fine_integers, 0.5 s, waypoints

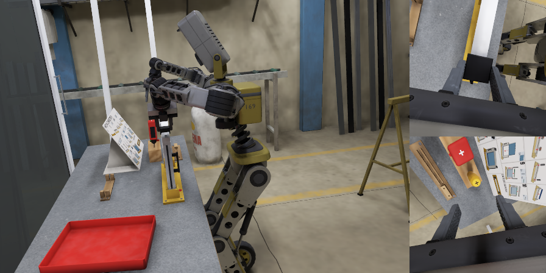R 364 -402 1064, 21 -14 -97, 96 -16 23, 59. L 317 168 1059, 0 -50 -86, -100 0 0, 40. Base. Camera 316 1518 1436, -11 -95 -31, -99 14 -8
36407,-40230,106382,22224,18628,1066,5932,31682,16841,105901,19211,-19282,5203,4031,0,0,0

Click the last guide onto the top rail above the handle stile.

36408,-40232,106380,22224,18628,1067,5932,31628,16873,103841,19244,-19284,5085,3030,27,0,0
